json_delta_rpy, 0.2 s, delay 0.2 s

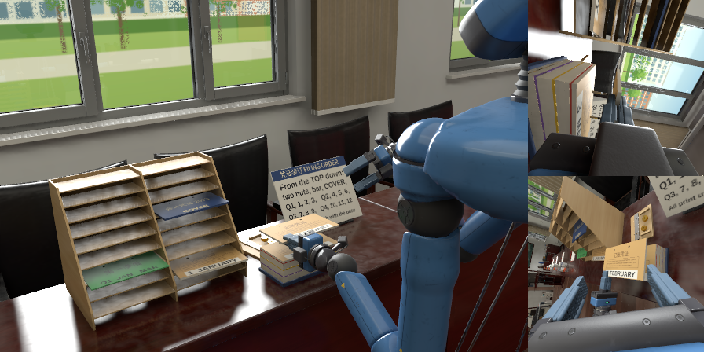R 589 -87 1031, 49 70 -51, 25 -68 -69, 94. L 606 143 894, 100 -1 -1, 1 0 100, 5. Base. Camera -483 953 1509, 79 -53 -30, -57 -82 -3

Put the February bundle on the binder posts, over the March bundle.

{"left": {"position": {"x": 0.2, "y": -0.4, "z": -0.9}, "rotation": {"roll": -0.1, "pitch": -0.3, "yaw": 0.0}, "grip": 0.00}}
